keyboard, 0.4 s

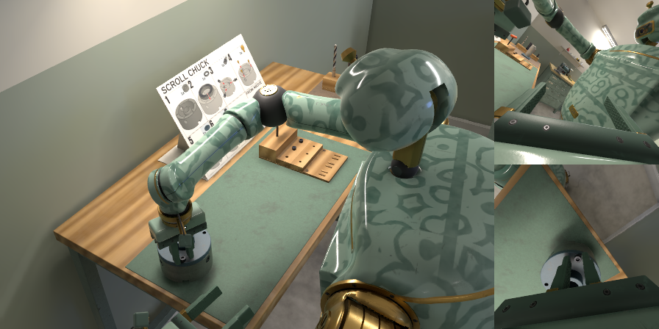R -161 814 713, 0 100 1, -85 1 -53, 22. L -49 723 520, 73 -21 65, 51 -47 -72, 110. Base. Camera 897, -1 62 79, 100 2 0

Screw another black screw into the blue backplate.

R> d10 r32 w16 q7 z3
